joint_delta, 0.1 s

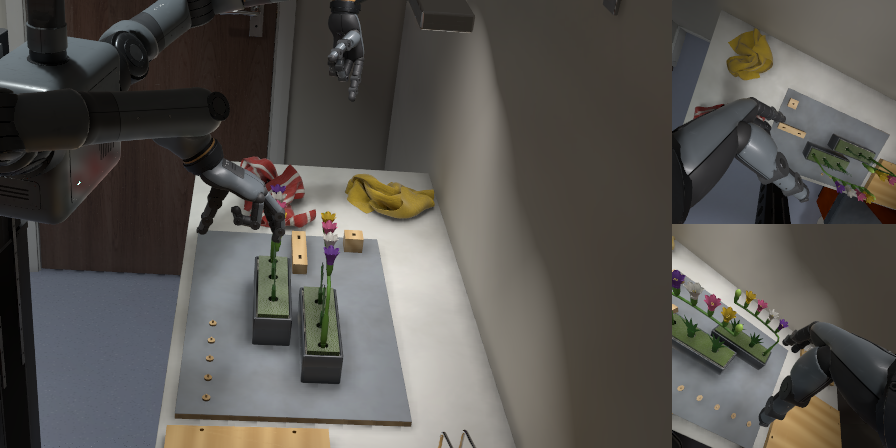R joints 126 92 -111 135 -96 54 -122, 423 -116 303, 0 1 -100, 97 24 0, 96, tips 16 -13 122, 29 107 123, 6 107 125, -13 40 67. L joints 35 97 -24 71 -61 102 -112, 488 424 388, -11 -85 -52, -26 -48 84, 70, tips 17 12 122, 29 -105 124, 6 -44 75, -13 -41 66. Torso joints 726. Base. Camera 752 -1475 1092, -11 87 -48, 98 18 9

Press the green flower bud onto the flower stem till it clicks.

done
